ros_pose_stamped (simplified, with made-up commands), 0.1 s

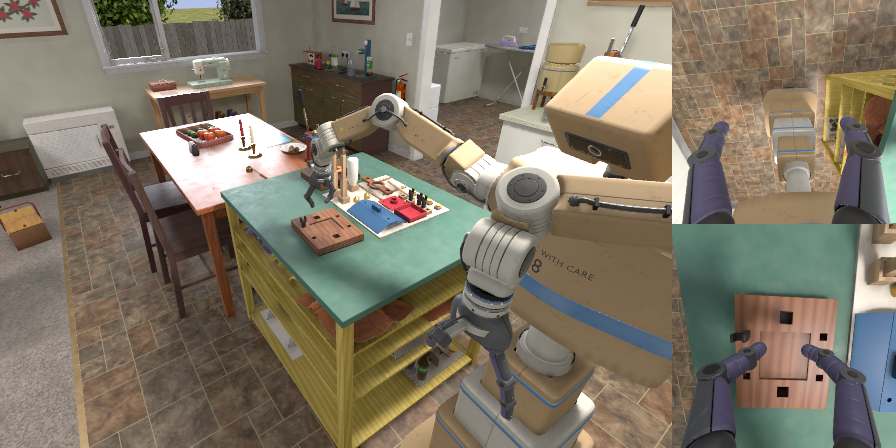R 198 -794 121, -3 -23 -97, -100 3 2, 40, tips 0 -29 146, 0 28 146. L 407 41 264, 0 0 -100, 0 -100 0, 126, tips 0 75 146, 0 -74 147. Base. Camera 764 242 768, -44 -72 -53, -85 53 -2
right_pose: {position: {x: 0.1983, y: -0.7939, z: 0.1213}, orientation: {x: 0.694, y: -0.710, z: 0.075, w: 0.092}}
right_gripper: {position: 0.0401}
right_thumb: {thumb_x: 0.0000, thumb_y: -0.0286, thumb_z: 0.1458}
right_index: {index_x: 0.0000, index_y: 0.0282, index_z: 0.1462}
left_pose: {position: {x: 0.4070, y: 0.0410, z: 0.2644}, orientation: {x: -1.000, y: 0.000, z: 0.001, w: 0.001}}
left_gripper: {position: 0.1261}
left_thumb: {thumb_x: 0.0000, thumb_y: 0.0746, thumb_z: 0.1460}
left_index: {index_x: 0.0000, index_y: -0.0740, index_z: 0.1466}
base: {forward: 0.0000, left: 0.0000, turn_left: 0.000}

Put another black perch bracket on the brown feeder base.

right_pose: {position: {x: 0.1448, y: -0.7876, z: 0.1284}, orientation: {x: 0.697, y: -0.707, z: 0.078, w: 0.095}}
right_gripper: {position: 0.0404}
right_thumb: {thumb_x: 0.0000, thumb_y: -0.0280, thumb_z: 0.1450}
right_index: {index_x: 0.0000, index_y: 0.0285, index_z: 0.1456}
left_pose: {position: {x: 0.4072, y: 0.0408, z: 0.2643}, orientation: {x: -1.000, y: 0.000, z: 0.001, w: 0.001}}
